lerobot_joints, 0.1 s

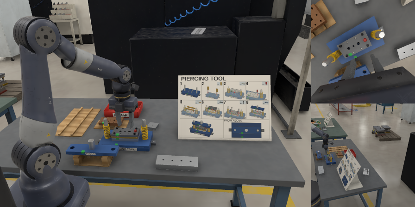R joints 33 20 100 0 61 -23, 375 -200 131, 0 0 -100, -17 -99 0, 46. Torso joints 487. Base. Camera -494 -471 650, 89 14 -43, 13 -99 -4
{"j1.pos": 32.6, "j2.pos": 19.6, "j3.pos": 99.6, "j4.pos": 0.1, "j5.pos": 60.6, "j6.pos": -23.1, "grip.pos": 42, "t1.pos": 486.6, "forward.pos": 0.0, "left.pos": 0.0, "turn_left.pos": 0.0}

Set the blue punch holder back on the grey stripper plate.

{"j1.pos": 31.3, "j2.pos": 16.7, "j3.pos": 103.2, "j4.pos": 0.1, "j5.pos": 60.0, "j6.pos": -36.1, "grip.pos": 69, "t1.pos": 486.6, "forward.pos": 0.0, "left.pos": 0.1, "turn_left.pos": 0.0}
